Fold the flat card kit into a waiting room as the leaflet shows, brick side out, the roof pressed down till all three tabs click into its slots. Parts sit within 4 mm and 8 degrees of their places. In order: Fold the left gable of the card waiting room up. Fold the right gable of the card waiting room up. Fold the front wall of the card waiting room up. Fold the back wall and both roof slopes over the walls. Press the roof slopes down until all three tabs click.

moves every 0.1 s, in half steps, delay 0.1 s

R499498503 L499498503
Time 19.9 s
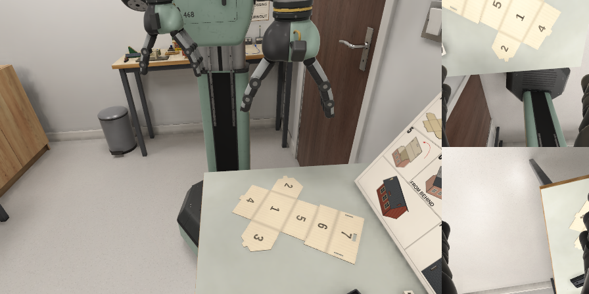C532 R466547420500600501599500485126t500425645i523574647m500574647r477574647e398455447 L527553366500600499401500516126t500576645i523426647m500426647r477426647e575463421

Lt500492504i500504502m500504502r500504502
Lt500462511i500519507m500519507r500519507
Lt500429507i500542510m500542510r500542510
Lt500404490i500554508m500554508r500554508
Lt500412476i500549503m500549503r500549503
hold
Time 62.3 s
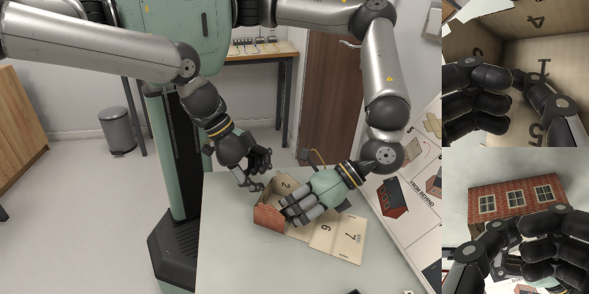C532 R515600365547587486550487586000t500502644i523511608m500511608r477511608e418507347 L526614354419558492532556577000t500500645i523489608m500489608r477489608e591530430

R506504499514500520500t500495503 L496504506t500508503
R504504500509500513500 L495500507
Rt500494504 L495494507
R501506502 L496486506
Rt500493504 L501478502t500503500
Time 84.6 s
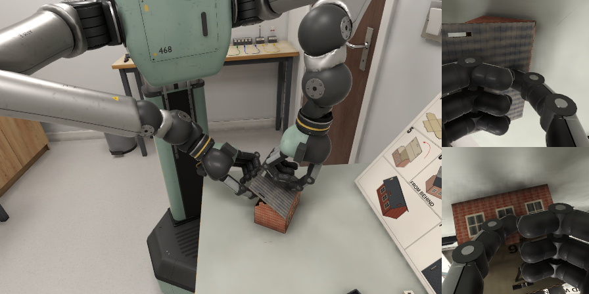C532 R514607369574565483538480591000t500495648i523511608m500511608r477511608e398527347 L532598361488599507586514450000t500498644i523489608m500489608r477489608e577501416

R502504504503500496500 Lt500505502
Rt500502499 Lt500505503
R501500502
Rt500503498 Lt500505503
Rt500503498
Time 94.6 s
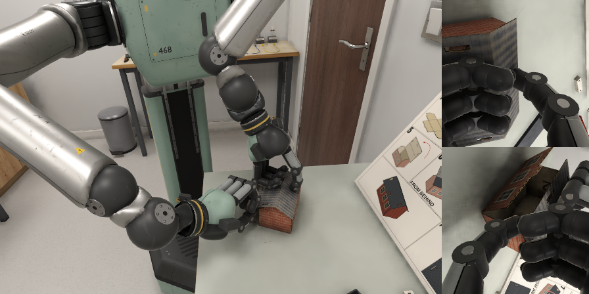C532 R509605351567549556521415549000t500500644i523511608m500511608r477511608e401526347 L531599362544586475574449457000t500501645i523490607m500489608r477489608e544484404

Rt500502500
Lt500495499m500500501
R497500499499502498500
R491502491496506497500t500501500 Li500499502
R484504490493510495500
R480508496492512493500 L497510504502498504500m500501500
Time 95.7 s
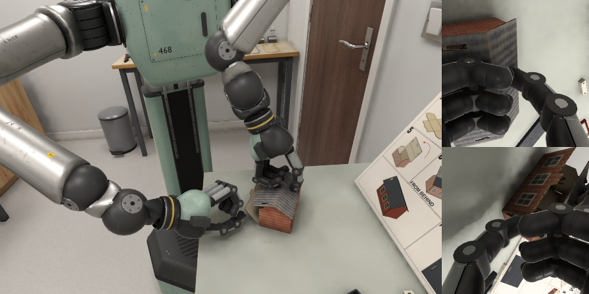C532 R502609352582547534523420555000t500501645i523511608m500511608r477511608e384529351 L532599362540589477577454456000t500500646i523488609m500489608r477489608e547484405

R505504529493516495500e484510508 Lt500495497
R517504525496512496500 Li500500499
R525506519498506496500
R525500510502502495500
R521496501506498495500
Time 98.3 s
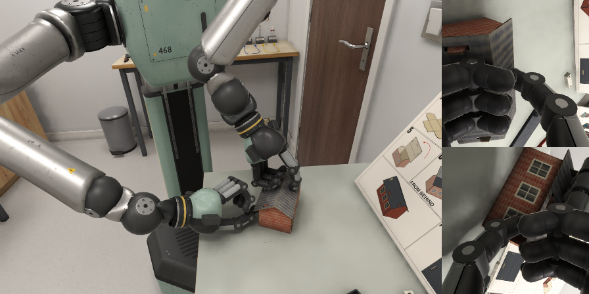C532 R510609356589533532516413546000t500500645i523511608m500511608r477511608e385538352 L531599362552580470569440460000t500499645i523490606m500489608r477489608e537486401

L497510504495498494500i500497504
Rt500500501 L497510504495498494500
Lt500497498
L497510504497500499500i500496505
L499510503
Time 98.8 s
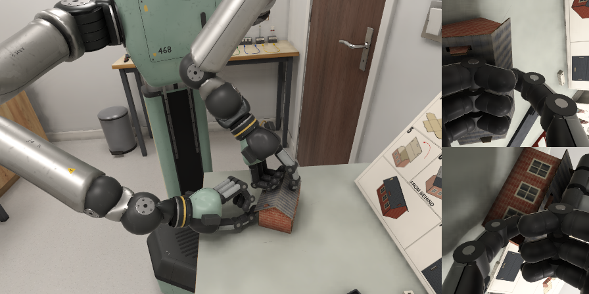C532 R510609355589533532516413546000t500500645i523511608m500511608r477511608e385538352 L531599362557576468565435462000t500499645i523491606m500489608r477489608e532487400

Li500495505
hold
L497510504496500496500t500497499i500494506
Rt500499500 L497510504493500490500m500499502
R505498502 L497510504491498491500e460518491
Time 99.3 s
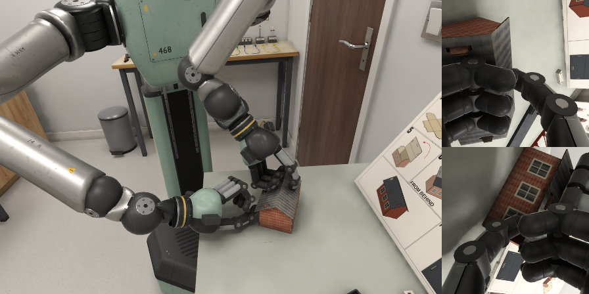C532 R510609355589533531516413546000t500500646i523511608m500511608r477511608e385538352 L531599362560573466563431463000t500499645i523491607m500489608r477489608e528488399

L499512503492498493500t500498499
L499512503493500495500i500494506
R504500500 Li500493506
R504500500
hold
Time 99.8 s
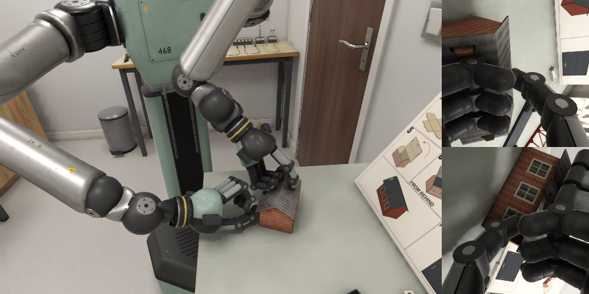C532 R511609355589533532516413546000t500500645i523511608m500511608r477511608e386539352 L530599362563569464560428465000t500500645i523490608m500489609r477489608e524489399

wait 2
R501500502 Li500493506
R498500501500498500500 L502512504
R496500500498496501500 L502508504m500499500
R487498495493498504500 L502500504
R480496492486502507500e488474499 L502490504t500499499
R476492487481504512500e484464499 L500480504499498503500i500495505
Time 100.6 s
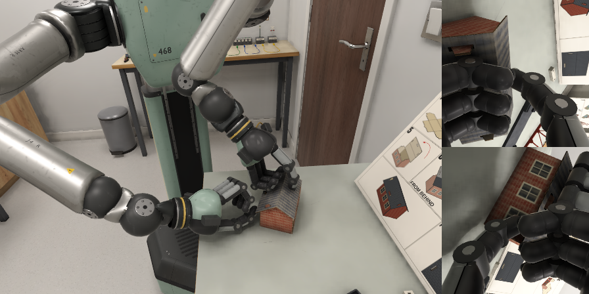C532 R509609354588536531517415549000t500500645i523511608m500511608r477511608e384536352 L531598362563569464560428465000t500498644i523487610m500488609r477489608e525488399

R478490482480504514500e486460498 L501472506502494508500t500501500i500497503m500501500e510466515
R482488478482500518500 L507460510509488518500t500502501i500503497e535442530
R490486476485496519500 L511454513515482530500i500505495e573438540
R494486474486490521500 L512458516516478541500i500505495e603452545
R496484469485486523500 L514462520516476546500
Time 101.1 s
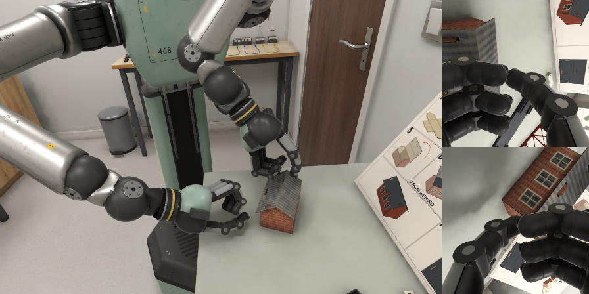C532 R504607349583551524527426562000t500500645i523511608m500511608r477511608e383526351 L532590364556579474571438466000t500499645i523486611m500489609r477489608e533477405

R497480468484480526500 L510468524515474544500
R499478467482474527500 L507472528512470543500
R501474462480470528500 L503476534510468542500
R504474462480468528500 L503480538507466541500e603524554
R504482480488480517500 L503488534504472536500e586528547
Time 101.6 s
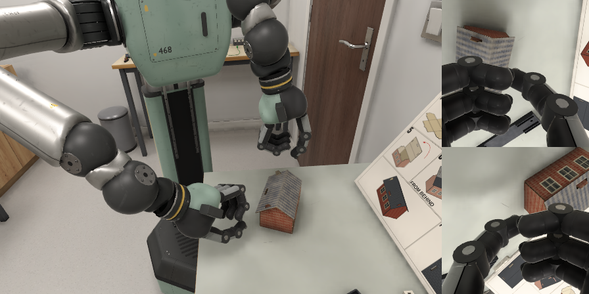C532 R502602338563572529528444578000t500500645i523511608m500511608r477511608e395511348 L533582370523597496596477483000t500500645i523489609m500489609r477489608e561473419

R502492495 L504494527502478526500
L499496516500488513500
L496498506500496504500
hold
hold
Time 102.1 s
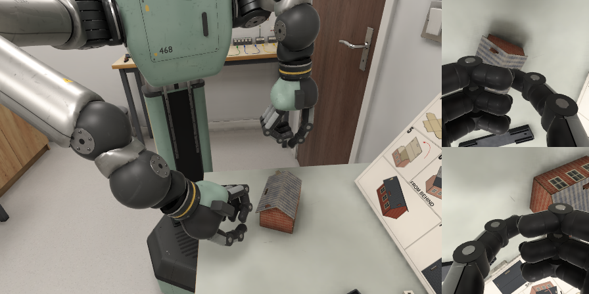C532 R502600336554578530524450583000t500500645i523511608m500511608r477511608e402506348 L534580376504600499600496499000t500500645i523489609m500489609r477489608e576477428

R501498502498500501500 L501500502
hold
hold
L500500504
hold
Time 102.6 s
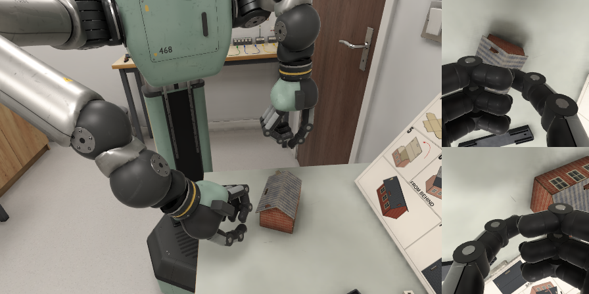C532 R503600335554579530525451584000t500500645i523511608m500511608r477511608e402505348 L534580376504600500600496500000t500500645i523489609m500489609r477489608e576477428

hold
hold
hold
hold
hold
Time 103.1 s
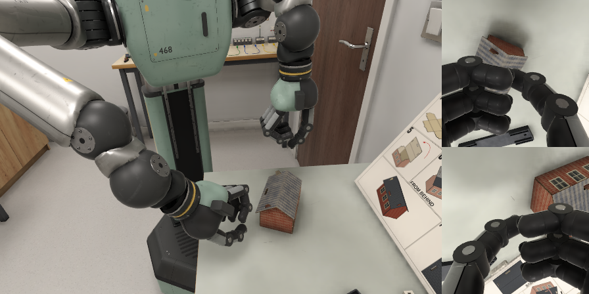C532 R503600335554579530525451584000t500500645i523511608m500511608r477511608e402505348 L534580376504600500600496499000t500500645i523489609m500489609r477489608e576477428

hold
hold
hold
hold
hold
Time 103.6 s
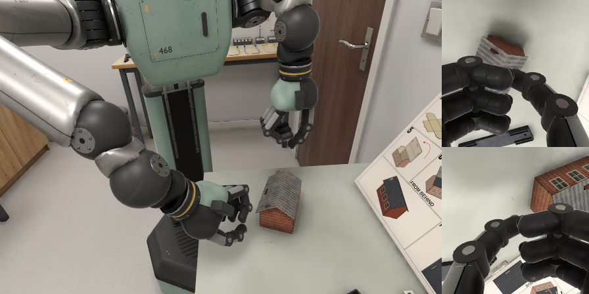C532 R502600335554579530525451584000t500500645i523511608m500511608r477511608e402505348 L534580376504600500600496499000t500500645i523489609m500489609r477489608e576477428

hold
hold
hold
hold
hold
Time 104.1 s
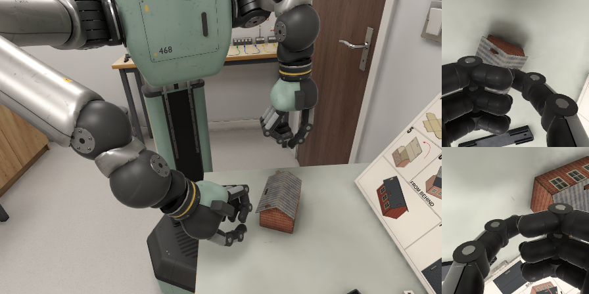C532 R502600335554579530525451584000t500500645i523511608m500511608r477511608e402505348 L534580376504600500600496499000t500500645i523489609m500489609r477489608e576477428

done
